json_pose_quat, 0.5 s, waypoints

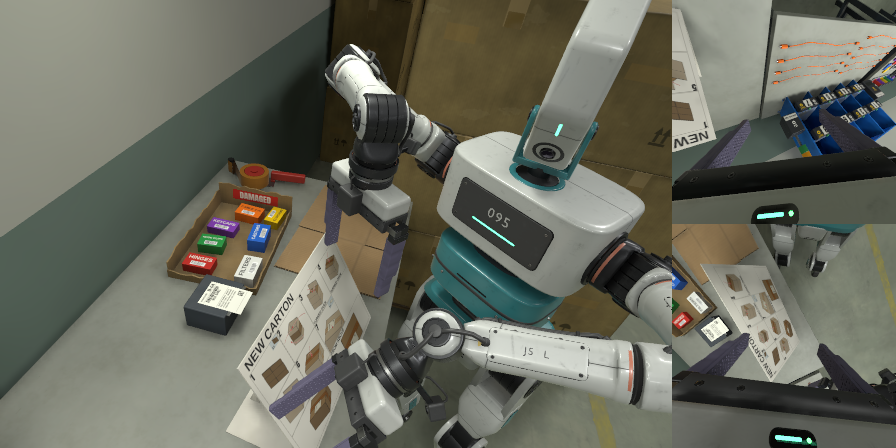R 436 -67 425, 0 0 -100, 0 100 0, 128. L 668 89 327, 78 -19 -60, 46 82 34, 128. Base. Camera 803 298 911, -51 -59 -62, -81 58 10
{"right": {"position": [0.436, -0.067, 0.425], "rotation": [0.000, 0.000, 1.000, -0.001], "gripper": 0.128}, "left": {"position": [0.668, 0.089, 0.327], "rotation": [0.446, 0.298, 0.843, 0.047], "gripper": 0.128}, "base": [0.000, 0.000, 0.000]}

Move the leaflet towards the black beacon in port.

{"right": {"position": [0.435, -0.069, 0.425], "rotation": [0.000, 0.000, 1.000, 0.000]}, "left": {"position": [0.666, 0.088, 0.327], "rotation": [0.448, 0.301, 0.840, 0.050]}, "base": [0.037, -0.005, -0.271]}
